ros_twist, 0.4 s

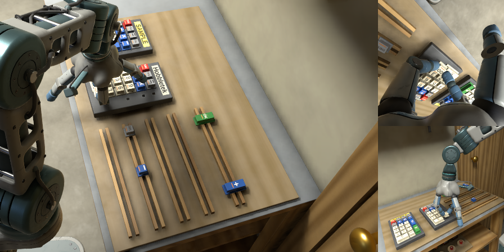R 341 328 68, -5 20 -98, -23 95 21, 14, tips 0 -18 157, 107 0 150, 0 16 157, -107 0 151. Camera 406 -337 865, 14 56 -82, 99 -10 10

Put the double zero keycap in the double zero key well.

twist: {linear: {x: 0.001, y: 0.000, z: -0.005}, angular: {x: 0.00, y: 0.00, z: 0.00}}
gripper: {position: 0.000}
thumb: {thumb_x: 0.000, thumb_y: 0.000, thumb_z: 0.000}
index: {index_x: 0.000, index_y: 0.000, index_z: 0.000}
middle: {middle_x: 0.000, middle_y: 0.000, middle_z: 0.000}
ring: {ring_x: 0.000, ring_y: 0.000, ring_z: 0.000}
